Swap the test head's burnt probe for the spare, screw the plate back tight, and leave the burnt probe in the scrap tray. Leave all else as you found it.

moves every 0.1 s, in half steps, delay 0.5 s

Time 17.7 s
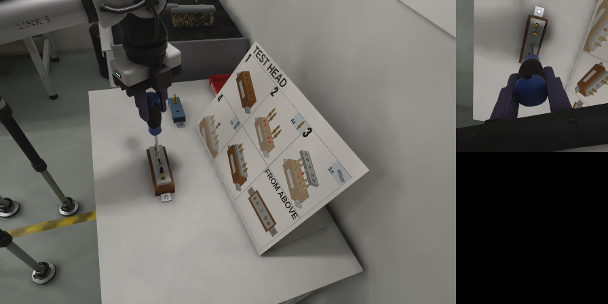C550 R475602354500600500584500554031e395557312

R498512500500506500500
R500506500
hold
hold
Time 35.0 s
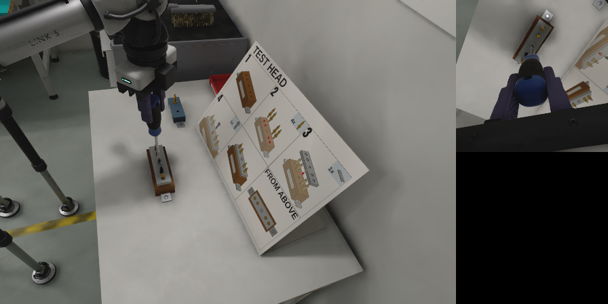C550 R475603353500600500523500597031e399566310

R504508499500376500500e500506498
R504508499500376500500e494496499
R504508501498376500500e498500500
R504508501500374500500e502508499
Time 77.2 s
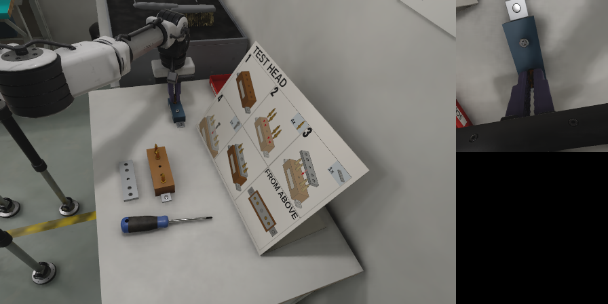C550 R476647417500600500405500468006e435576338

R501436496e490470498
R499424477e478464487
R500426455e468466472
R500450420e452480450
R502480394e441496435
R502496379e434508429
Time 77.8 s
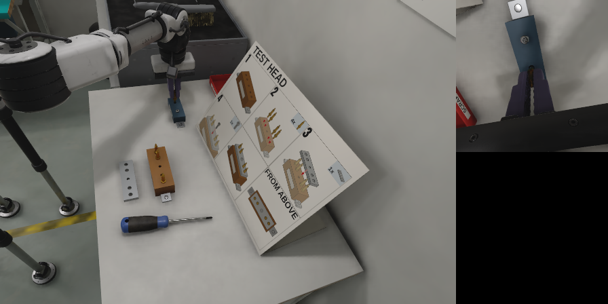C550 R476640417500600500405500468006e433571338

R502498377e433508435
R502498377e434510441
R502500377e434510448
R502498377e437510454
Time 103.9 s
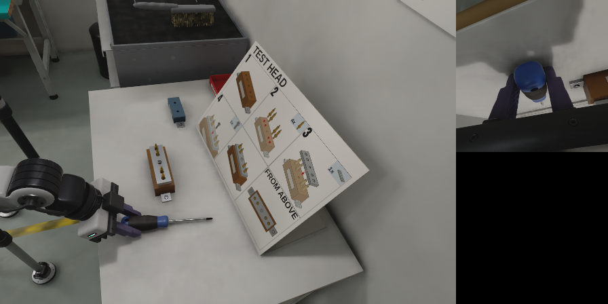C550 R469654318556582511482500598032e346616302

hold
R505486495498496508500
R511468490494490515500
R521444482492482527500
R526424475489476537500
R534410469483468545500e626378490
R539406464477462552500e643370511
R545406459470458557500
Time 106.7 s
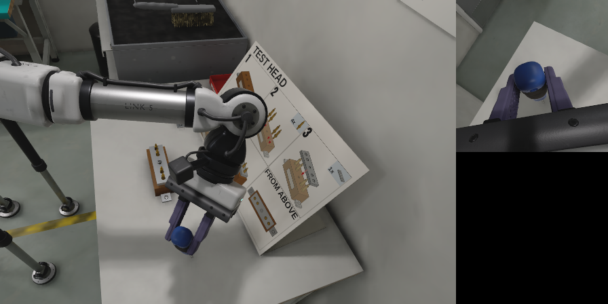C550 R495615292472581449413501550032e422569325

R510516519540500479500e473518473
R508516516535500482500
R509514512530500485500
R506512508519500490500
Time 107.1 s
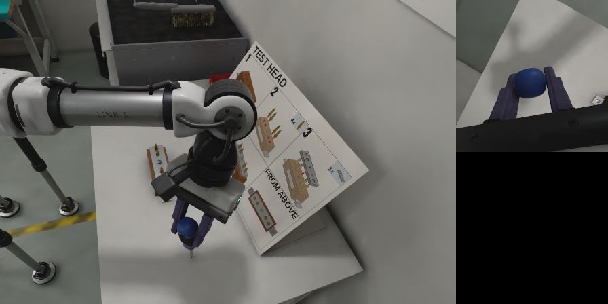C550 R498615297485595473413500549032e418571321

R501512502509502496500
hold
hold
R500510498500500500490
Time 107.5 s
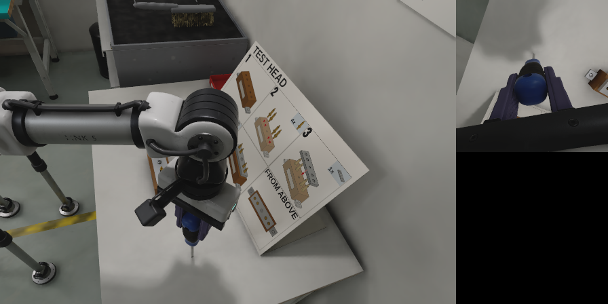C550 R500616300498600496413500549032e413574317

hold
hold
hold
hold
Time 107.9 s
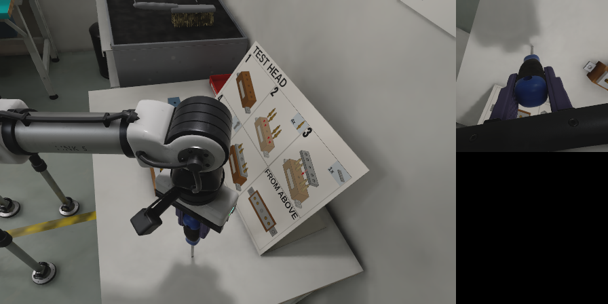C550 R500616301500600500413500549032e413574316

hold
R500500498
R500488498
R500470500
R498456500
R500460500
R500474500
R500488500
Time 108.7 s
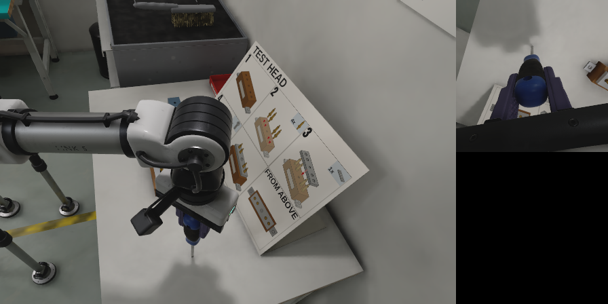C550 R500616301500600500413500549031e413574316

hold
hold
R500500500
R500496500502498500500
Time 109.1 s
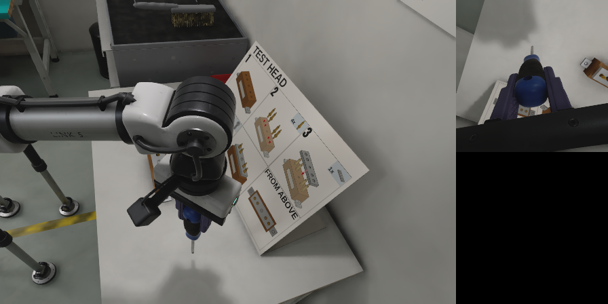C550 R500608301500600500413500549031e414571318

R497484505502488500500
R493468513500472500500
R488446526498450500500e491470502
R483432539500430500500e486462505
R471442561500414500500e473470492
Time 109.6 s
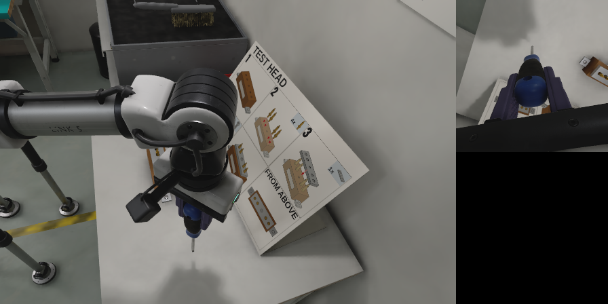C550 R500607301500600500413500549031e414571318

R462466582500404500500e462486479
R455486594500400500500e459500472
R453498602500400502500e466504478
R453502604500402502500e469502482
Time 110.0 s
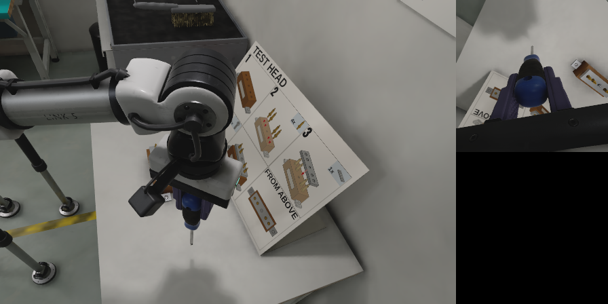C550 R498599304500600500403500525031e412565319

R453502604501402502500e472490489
R452502602502402500500e479492491
R454504600502404500500e491506494
R461512585502412500500e501518494
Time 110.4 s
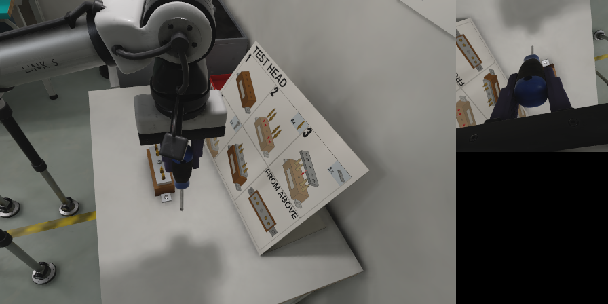C550 R490593321501600500409500459031e405564314

R470522567500424502500e505522495
R483528537500446500500e499510496
R494528515500466500500e491498496
R500518502502484500500e492492498
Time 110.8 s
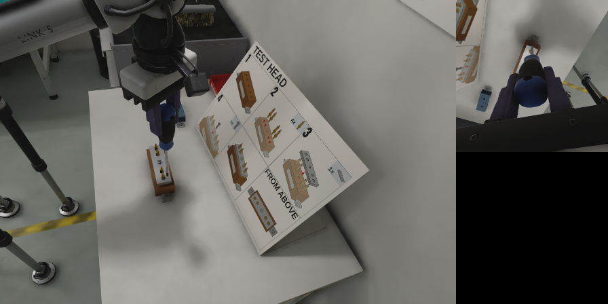C550 R481593342500600499457500410031e400563312

hold
hold
hold
R500506498
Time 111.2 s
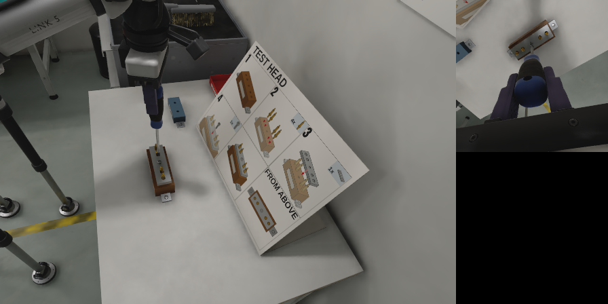C550 R475598354500600500504500400031e400565311

R500512498
R500514498
R500512500
R500512500
R500512500500508500500
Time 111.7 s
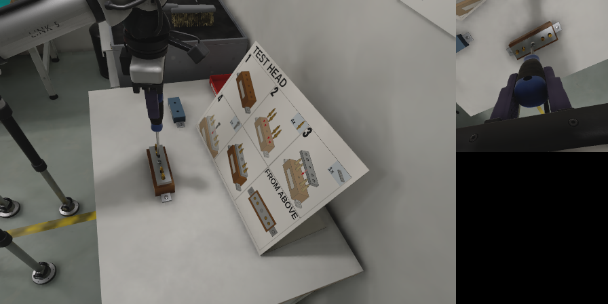C550 R475600354500600500508500400031e400565311

R500510498500546500500e494490501
R502510499502588500500e489476504
R502510499502614500500e486468507
R500510498502620500500e486468507
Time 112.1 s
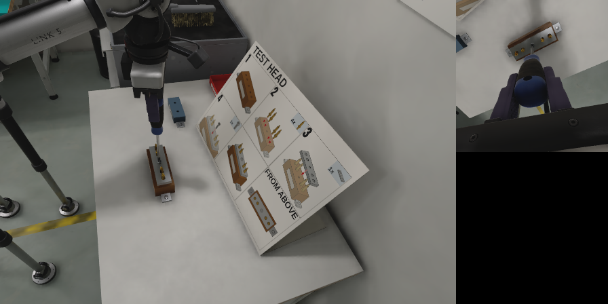C550 R475602354500600500508500400031e399566311

R500510498502620500500e486468507
R500508498502620500500e492490500
R500508500502620500500
R500508500502620500500e499510496
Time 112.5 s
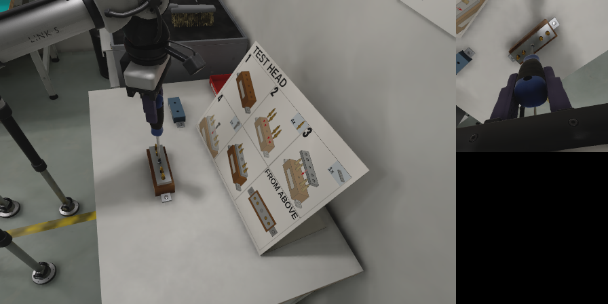C550 R475603353500600500468500405031e398562311

R498508500502620500500e497502497
R498508500502620499500e499504498
R498508500502620499500e497502497
R500508500502620500500e501508496
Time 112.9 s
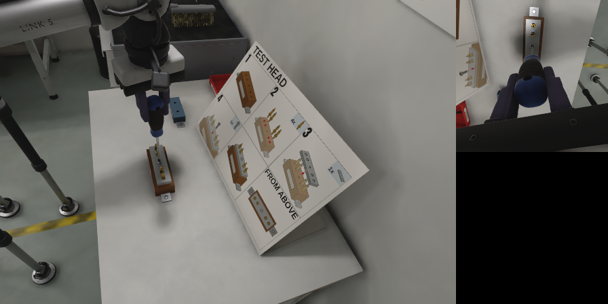C550 R475603353500600500408500461031e396558312

R500508500502620500500e500504498
R500508502500620500500e498500500
R500508502500620498500e498502500
R500508502500620498500e498500500
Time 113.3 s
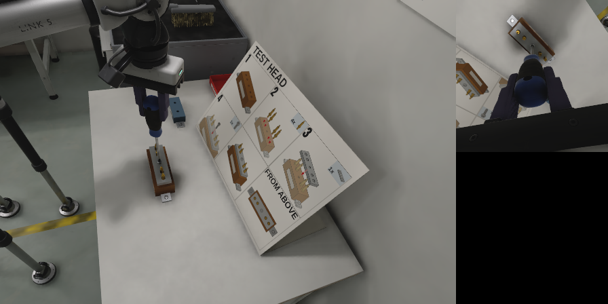C550 R475603353500600500410500543031e396558312

R502508500502620499500e499508496
R502508500502620499500e500504498
R502508500502620500500e502506499
R501508502500620500500e498494501
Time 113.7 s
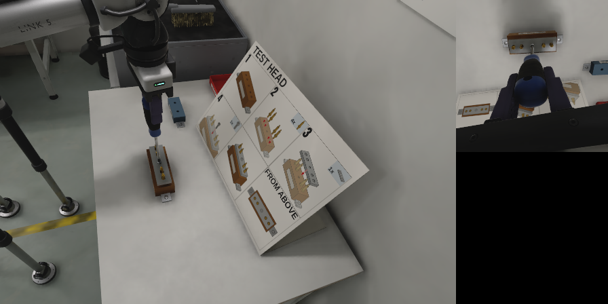C550 R474603353500600500472500596031e396558312

R502510500500620500500e500504498
R502510500500620498500e498500500
R502510500502620499500e503512497
R502508500500614500500e500500500
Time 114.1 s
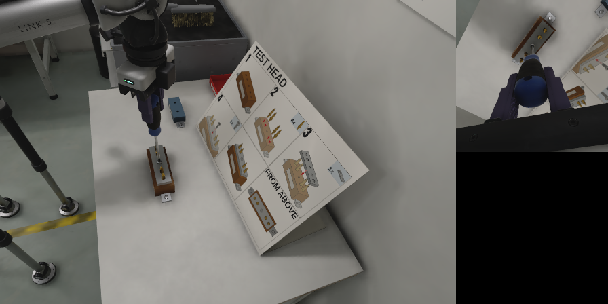C550 R474603354500600500553500585031e396558312

R502500500500574500500
R502494499500522500500
R500492498500458500500
R498494500500408500500
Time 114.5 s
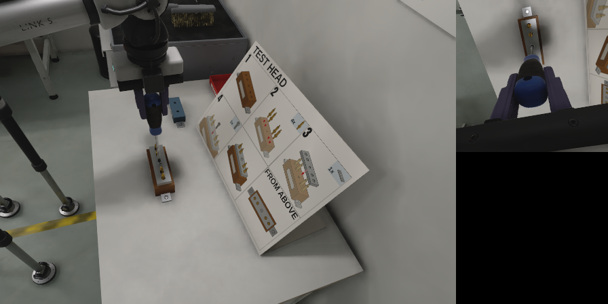C550 R475603354500600500599500516031e396558312

R498498500500384502500e508526492
R499500498498378501500e505518495
R498498500498378500500
R498500500500378500500e510534492
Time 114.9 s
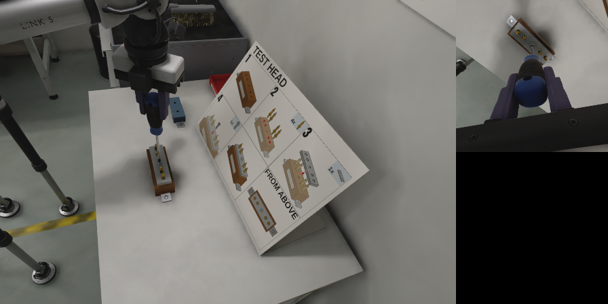C550 R475602354500600500598500478031e396558312

R500500498500378502500e503512497
R501500496498378501500e500500500
R499500498498378500500e498498500
R500500498500378500500e498498500
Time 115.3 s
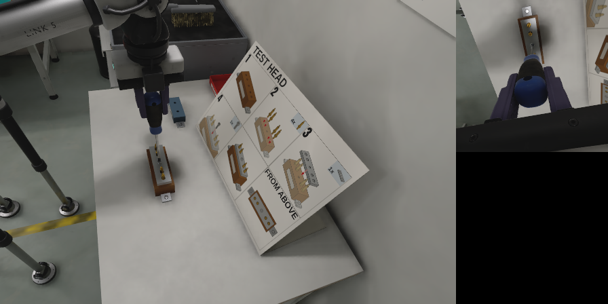C550 R475602354500600500583500556031e398564311

R500500498500378502500e502508499
R500500498498378501500e501496502
R502500499498378500500e502500500
R502498499498378500500e498494501
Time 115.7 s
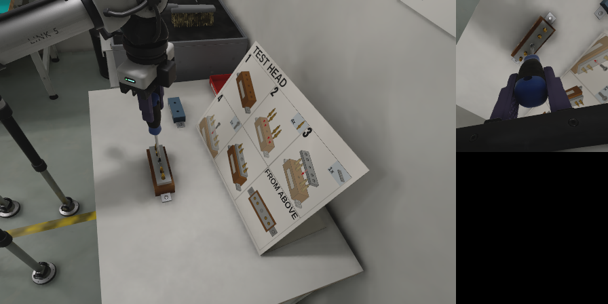C550 R475602353500600500511500599031e399566310

R502500500500378500500e500500500
R502500500500378502500e502502500
R502500500500378500500e501494502
R502500500500378500500e504504501
